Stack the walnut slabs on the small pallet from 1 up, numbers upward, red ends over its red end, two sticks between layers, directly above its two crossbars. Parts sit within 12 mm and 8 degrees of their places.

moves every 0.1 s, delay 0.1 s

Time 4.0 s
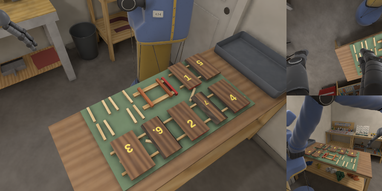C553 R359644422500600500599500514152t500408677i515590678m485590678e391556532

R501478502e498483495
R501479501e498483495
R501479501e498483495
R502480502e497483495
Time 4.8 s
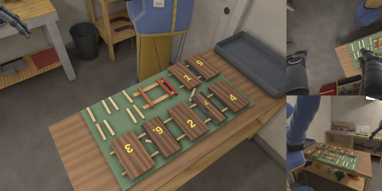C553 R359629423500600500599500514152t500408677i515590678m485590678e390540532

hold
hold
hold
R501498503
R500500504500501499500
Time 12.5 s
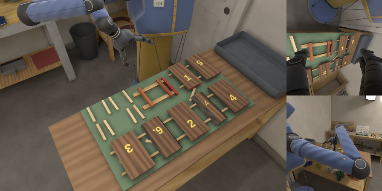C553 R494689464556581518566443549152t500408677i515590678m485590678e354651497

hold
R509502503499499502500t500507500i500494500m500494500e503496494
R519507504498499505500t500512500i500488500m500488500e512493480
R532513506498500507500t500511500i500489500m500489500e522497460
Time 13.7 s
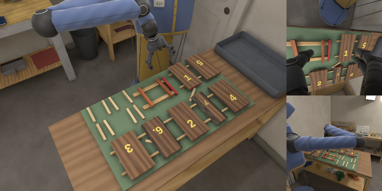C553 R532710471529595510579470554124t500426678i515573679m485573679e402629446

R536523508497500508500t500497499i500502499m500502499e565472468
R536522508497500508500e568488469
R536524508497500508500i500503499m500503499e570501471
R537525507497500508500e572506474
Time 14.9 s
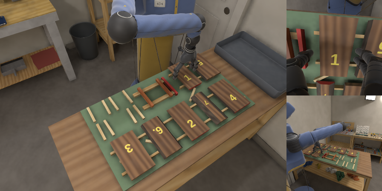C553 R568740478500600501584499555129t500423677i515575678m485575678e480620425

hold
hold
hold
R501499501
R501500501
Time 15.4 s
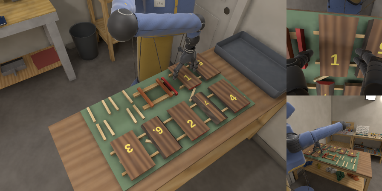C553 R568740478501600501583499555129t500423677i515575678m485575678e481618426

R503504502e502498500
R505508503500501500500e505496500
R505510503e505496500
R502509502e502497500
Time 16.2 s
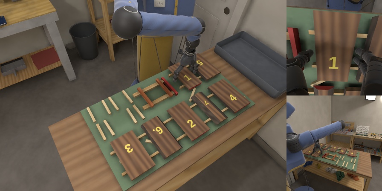C553 R569745479501600501584499554129t500423677i515575678m485575678e485616427

Rt500503500i500498500m500498500
Rt500512500i500490500m500490500
Rt500513500i500488500m500488500
Ri500488500m500488500
Rt500497500i500488500m500488500
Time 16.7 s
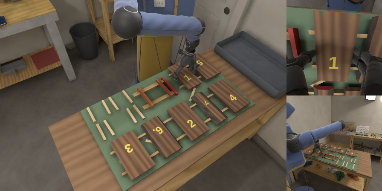C553 R569745479501600501584499554110t500434677i515566678m485566678e485616427

Rt500495500i500499500m500499500
Rt500501501i500499500m500499500
Rt500508502i500499501m500499501
Rt500507502i500497501m500497501
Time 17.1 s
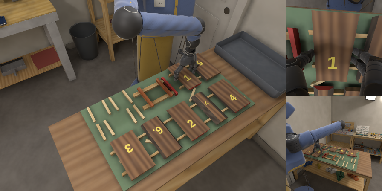C553 R569745479501600501584499554111t500430677i515563678m485563678e485616427

R501497501t500510500i500491500m500491500
R501495501i500490500m500490500
R501493501
R501490501i500492500m500492500
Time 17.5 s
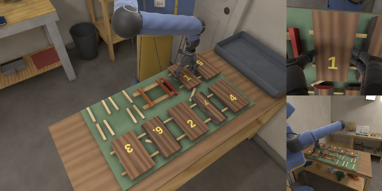C553 R569744478501600501584499554108t500431677i515562678m485562678e485615427

R499486500500498500500m500493500
R495481497500494500500
R486479491500487500500
R477480485501479500500
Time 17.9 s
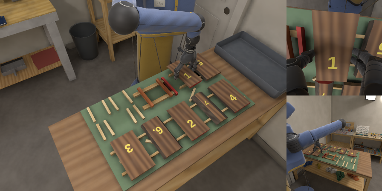C553 R568738477501600501580499560108t500431677i515561678m485561678e482611427

R468485479501471500500e453486507
R462490475500466500500e449488509
R460492473500464500500e446491510
R461494473500463501500e448495510
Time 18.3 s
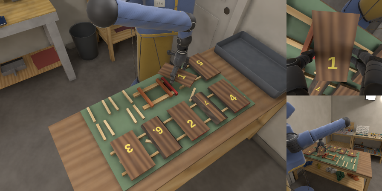C553 R551733466501600502541498591108t500431677i515561678m485561678e457604431

R461497473500463501500e451496512
R462499474500464501500e454497513
R461500474500464501500e454500513
R461502474499464500500e456503514
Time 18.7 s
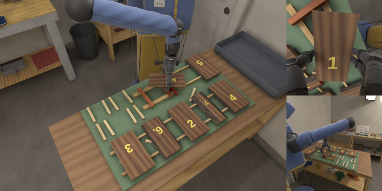C553 R536733455500600502494498600108t500431677i515561678m485561678e442603435

R463505476499466500500e461504514
R470509481499473501500e471506510
R480510487500481501500e482509505
R491510494500490501500e491508501
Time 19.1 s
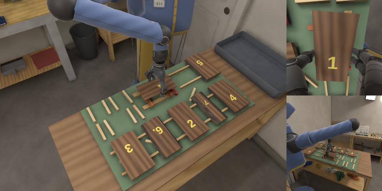C553 R521737444499600502449498586108t500431677i515561678m485561678e424605440

R498508498499496500500e497506500
R501505501499499500500
R501501501
hold
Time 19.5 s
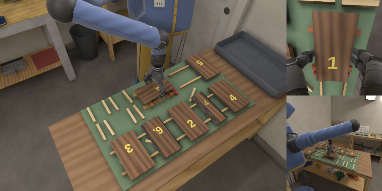C553 R520740444499600502446498584108t500431677i515561678m485561678e424607440

hold
R501499502t500509501i500494500m500494500
R502501502t500504500i500497500m500497500
Rt500499500i500501500m500501500
R501498501t500498500i500502500m500502500
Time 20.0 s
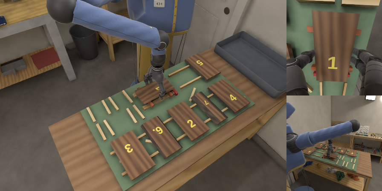C553 R520741444499600502446498584108t500431676i515562678m485562678e424607440

R501492501t500497500i500503500m500503500
R501486501t500496500i500504500m500504500
R501483501t500493500i500510500m500511500
R501485502t500496500m500509500
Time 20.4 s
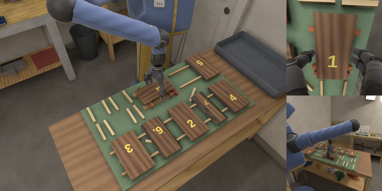C553 R520738444499600501446499584115t500427676i515565678m485565678e423606440

R501491502t500499500
hold
Rt500501500
hold
R500498501t500506500i500496500m500496500
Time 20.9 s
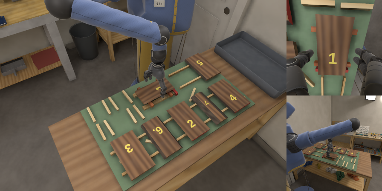C553 R520735444499600501446498584127t500424676i515574678m485573678e423603441

R499496501499498500500t500513500i500488500m500488500
R496494501499494500500i500488500m500488500
R489493500500487500500t500508500i500488500m500488500
R482493499500480500500t500504500i500488500m500488500e479495512
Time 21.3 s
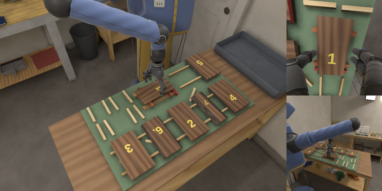C553 R518733444499600501441499580104t500436676i515563678m485562678e421603442

R473494499500472500500t500504500i500488500m500488500e473497516
R468496499500465500500t500506500i500488500m500488500e467499519
R465498499500462500500t500508500i500488500m500488500e464502521
R464499498500461500500t500509500i500488500m500488500e463503523
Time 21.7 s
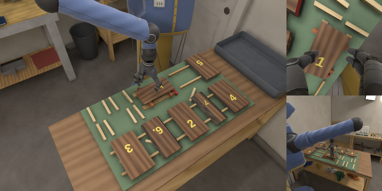C553 R504732442500600500409500541081t500443676i515546678m485546678e407601451

R464500498500461500500t500509500i500488500m500488500e464505524
R464501498500461501500t500512500i500489500m500489500e466506523
R464502498500461501500t500512500i500495500m500495500e465508524
R465504498500462500500t500512500i500496500m500496500e466510525
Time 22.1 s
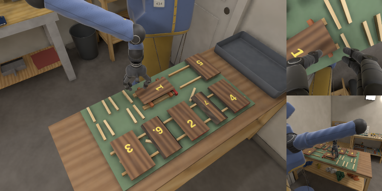C553 R490733441500600500400500491057t500455677i515534678m485534678e396602458

R470507498500467500500t500503500i500499500m500499500e471511521
R476510499500473500500t500502499i500495499m500495499e478512516
R485511500500482501500t500503500i500499500m500499500
R492510501499489501500t500505500
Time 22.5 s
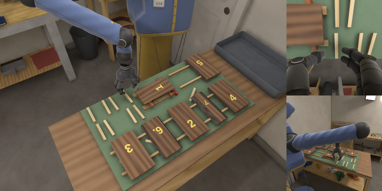C553 R477737440500600500416500446046t500462676i515531678m485530678e383607467

R497506501
R499502501500499500500t500501500i500499500m500499500
R501500501t500503499i500497499m500497499
Rt500501500i500501500m500501500
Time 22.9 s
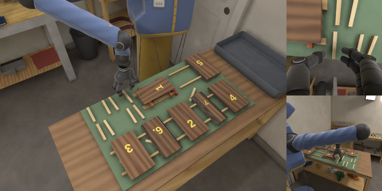C553 R476739440500600500418500443042t500466676i515530678m485530678e382608467

Ri500501500
hold
R501500501t500503500i500497500m500496500
R501507501t500504500i500496500
R501515502t500504500m500495500e497518497
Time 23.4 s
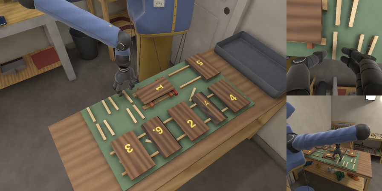C553 R476740440500600500418500443039t500468676i515530678m485529678e382609467

R501519502t500504500i500496500m500496500e496526496
R500518501t500504500i500496500m500496500e494524498
R500514501t500504500i500496500m500496500
R501508501t500504500i500496500m500496500
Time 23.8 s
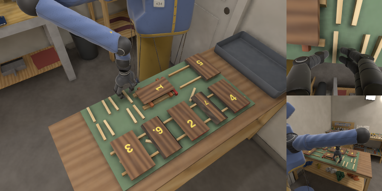C553 R476747440500600500418500443030t500473676i515525678m485525678e382616465

Rt500504500i500496500m500496500
Ri500496500m500496500
Rt500504500i500496500m500496500
Ri500496500m500496500
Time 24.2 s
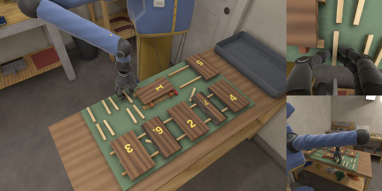C553 R476749440500600500418500443021t500477676i515521678m485520678e382618465

Rt500504500i500496500m500496500
Rt500504500i500496500m500496500
Rt500504500i500496500m500496500
Rt500504500i500496500m500496500
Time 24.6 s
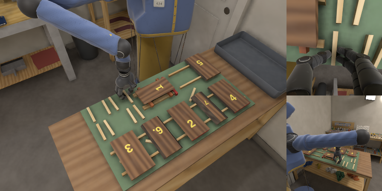C553 R476749440501600500418501443013t500480676i515516678m485515678e382618465

R501498501t500499500i500501500m500501500
R500496501t500509496i500494497m500494497
R501493501t500519492i500487494m500486494
R502489501t500525488i500481492m500481492
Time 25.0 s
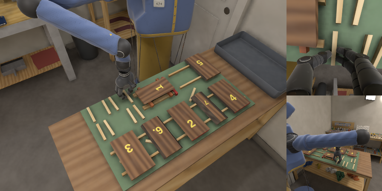C553 R476748440500600500418500443009t500482676i515514677m485514677e381617465

R505481501t500523489
R511473500m500481492
R522468498500501501500
R533469497500502501500e524479484
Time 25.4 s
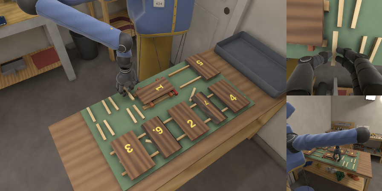C553 R479740439500600500418500443008t500483675i515514677m485513677e382614465

R543477495e534480477
R547486494500501500500e538485474
R542497496500502500500e535495475
R531503497e525502481
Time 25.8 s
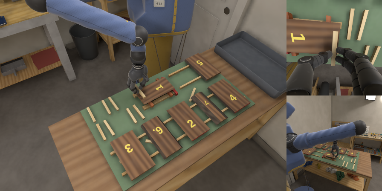C553 R499732437499600500416499446008t500483675i515514677m485513677e401604453

R517507499e513506489
R507507500500500499500e503506496
R502505501e498507499
R501502501
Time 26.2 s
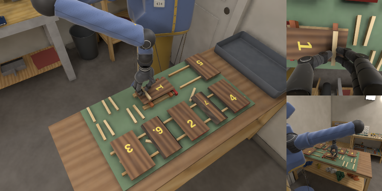C553 R503735436500600500416500446008t500483675i515514677m485513677e406606449

R502501501
hold
hold
hold
